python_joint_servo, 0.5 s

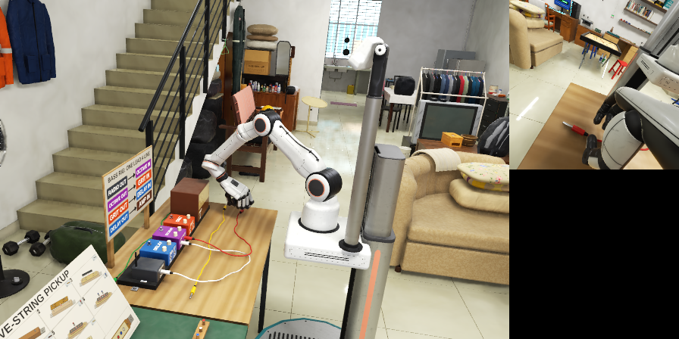R joints 29 51 83 -50 95 147, 459 -354 38, -4 -21 -98, -99 17 0, 13, tips 24 42 155, 24 91 157, 9 62 105, -14 57 94, -30 56 85. Torso joints 570. Base. Camera 131 1516 910, 13 -94 -33, -98 -16 6
arm.servo_j([0.508, 0.895, 1.454, -0.873, 1.657, 2.562])
arm.gripper.move(0.013)
arm.move_thumb(0.024, 0.042, 0.155)
arm.move_index(0.024, 0.091, 0.157)
arm.move_middle(0.009, 0.062, 0.105)
arm.move_ring(-0.014, 0.057, 0.094)
arm.move_little(-0.030, 0.056, 0.085)
torso.move(0.570)
base.move(0.000, 0.000, 0.000)

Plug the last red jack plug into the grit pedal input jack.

arm.servo_j([0.547, 0.974, 1.400, -0.879, 1.613, 2.563])
arm.gripper.move(0.008)
arm.move_thumb(0.024, 0.046, 0.154)
arm.move_index(0.024, 0.086, 0.156)
arm.move_middle(0.008, 0.062, 0.105)
